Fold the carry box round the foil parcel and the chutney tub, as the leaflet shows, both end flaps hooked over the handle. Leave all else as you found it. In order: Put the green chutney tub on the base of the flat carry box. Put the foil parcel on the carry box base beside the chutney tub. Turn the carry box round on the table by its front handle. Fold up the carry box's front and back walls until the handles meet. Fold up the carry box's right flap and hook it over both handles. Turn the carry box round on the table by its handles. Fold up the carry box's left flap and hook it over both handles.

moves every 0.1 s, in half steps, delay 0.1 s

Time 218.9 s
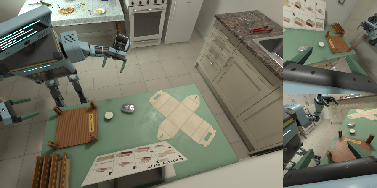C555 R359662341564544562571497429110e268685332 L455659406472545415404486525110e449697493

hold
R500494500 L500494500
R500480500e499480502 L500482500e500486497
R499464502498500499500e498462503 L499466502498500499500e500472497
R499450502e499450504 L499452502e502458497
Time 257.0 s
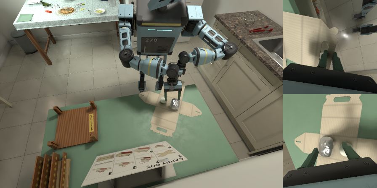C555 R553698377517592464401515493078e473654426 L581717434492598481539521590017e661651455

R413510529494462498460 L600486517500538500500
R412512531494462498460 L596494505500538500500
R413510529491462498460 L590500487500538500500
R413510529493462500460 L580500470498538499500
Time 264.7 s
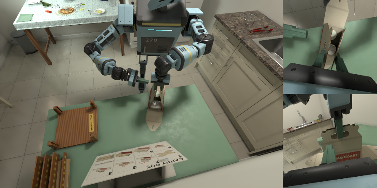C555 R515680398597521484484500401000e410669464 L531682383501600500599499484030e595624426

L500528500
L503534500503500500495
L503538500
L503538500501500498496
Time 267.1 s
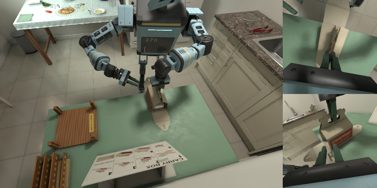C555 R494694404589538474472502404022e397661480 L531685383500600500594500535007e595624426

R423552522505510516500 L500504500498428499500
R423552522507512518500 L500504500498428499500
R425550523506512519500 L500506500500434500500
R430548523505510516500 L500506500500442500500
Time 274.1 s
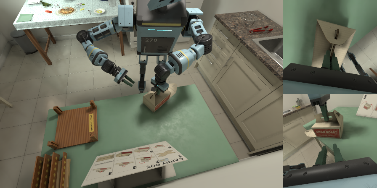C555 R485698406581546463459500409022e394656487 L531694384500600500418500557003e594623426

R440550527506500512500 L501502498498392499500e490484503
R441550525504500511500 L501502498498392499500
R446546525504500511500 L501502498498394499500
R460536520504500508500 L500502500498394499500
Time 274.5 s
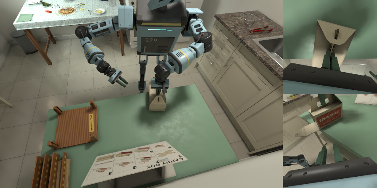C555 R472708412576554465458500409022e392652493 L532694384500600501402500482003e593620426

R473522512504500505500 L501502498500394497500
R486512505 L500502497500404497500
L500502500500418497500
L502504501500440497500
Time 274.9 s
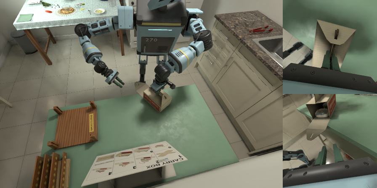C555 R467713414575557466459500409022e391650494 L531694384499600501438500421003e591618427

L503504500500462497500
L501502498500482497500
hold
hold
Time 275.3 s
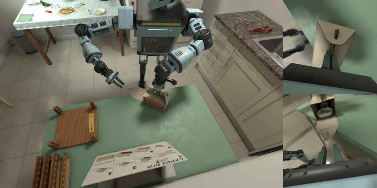C555 R468712414575557466458500409022e391651494 L531694384499600501459500409003e591617427

hold
R508516496 L501504498
R519532492 L501506498
R531540486
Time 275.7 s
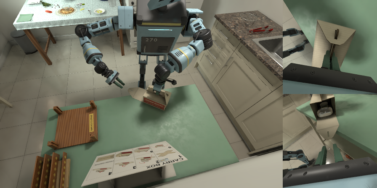C555 R469716413575557466459500409022e392654493 L531694384500600500459500409003e591617427

R538536479e515536466
R542522477 Le490498500
R540504480
R524484488
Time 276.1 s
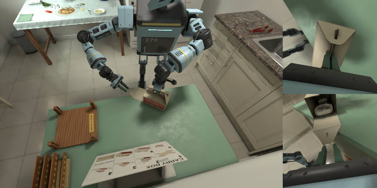C555 R478720409575557466459500409022e395660486 L531694384500600501459500409003e591617427

R509468494
R504456498
R507448498
R513442492
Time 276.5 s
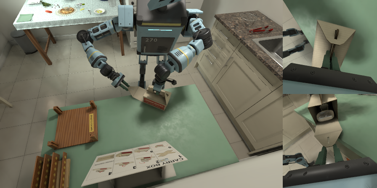C555 R480711408574557466458500409022e394657486 L531694384500600500459500409003e591617427

R518438489
R526436485
R533440482
R542446481498500496500
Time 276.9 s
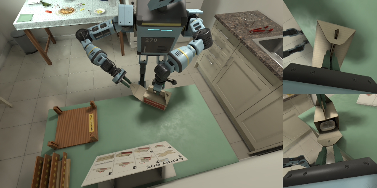C555 R485698406574558466459500409022e395654482 L531694384500600500459500409003e591617427

R547450478496500492500
R551456476496500492500
R553462473496500492500e520508457
R555470474496500489500
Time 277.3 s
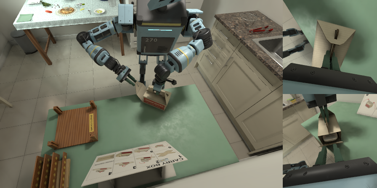C555 R496688401577552465459500409022e398656474 L531694384500600500459500409003e591617427

R552478474494500488500
R547486478494500488500
R543492480494500488500
R542496481495500486500
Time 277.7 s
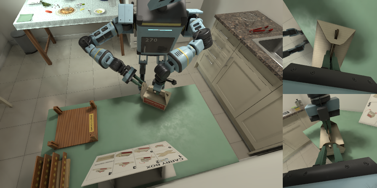C555 R507685396582544463459500409022e403661468 L531694384500600500459500409003e591617427

R540500480496500489500
R533502482498500493500
R528506486498500496500
R523508490
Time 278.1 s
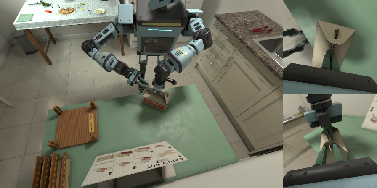C555 R514685393584538462459500409022e408665463 L531694384500600500459500409003e591617427

R520510490498500499500
R514510491
R512510494
R509508494
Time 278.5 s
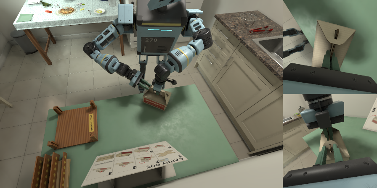C555 R517686391585537462459500409022e410667461 L531694384500600500459500409003e591617427

R508508496
hold
R504508498
R492508504502500501500
R476508512503500502500
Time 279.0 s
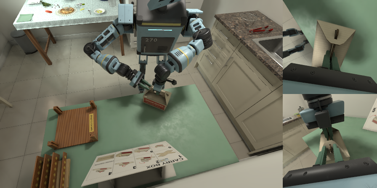C555 R518687391585537461459500409022e410667461 L532694384500600500459500409003e591617427

R454504521502500504500 L501504496
R438500526502500504500 L504502488
R433500529502500504500 L506502479
R434500531502500504500 L505500474
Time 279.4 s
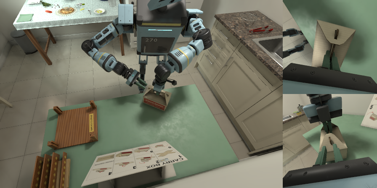C555 R507687396583540462458500409022e403663470 L532694382500600500459500409003e590618427

R437500530502500504500 L506500472
R442500527502498504500 L506500475
R456500519502498504500 L504500481
R472502511 L502502487
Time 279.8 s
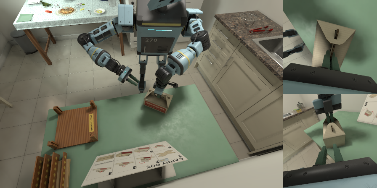C555 R494688402582543463459500409022e396657480 L533694377500600501459501409003e588620427

R488502506 L500502493
hold
R500500500
hold
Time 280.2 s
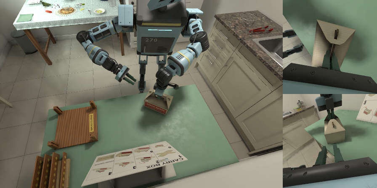C555 R492688403582544463459500409022e396657481 L533694376500600501459501409003e587621427

L501500498498500499540
L501500498498500499540
L500498500501500498535
L500490500
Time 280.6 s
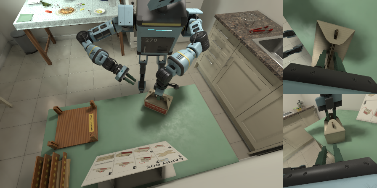C555 R492688403582544463459500409022e396657481 L534694375501600500459501409038e587621427

L499480502500500500500
L500458500
L500440500
L501422498
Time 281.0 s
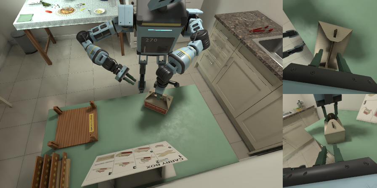C555 R492688403582544463459500409022e396657481 L533686375501600500459500409045e588616428

L500416500
L500426500
L500448500
L500474500
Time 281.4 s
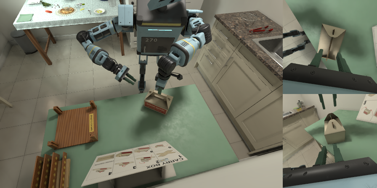C555 R492688403582544463459500409022e396657481 L533671375500600500459500409045e587610430

hold
hold
hold
hold
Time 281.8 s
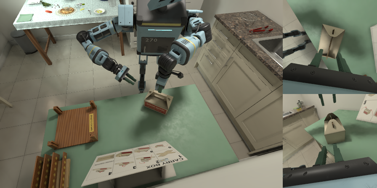C555 R492688403582544463459500409022e396657481 L533670375501600500459500409045e587609430

hold
hold
hold
hold
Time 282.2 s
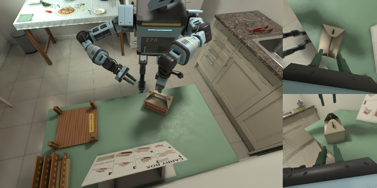C555 R492688403582544463459500409022e396657481 L533670375501600500459501409045e587609430

done
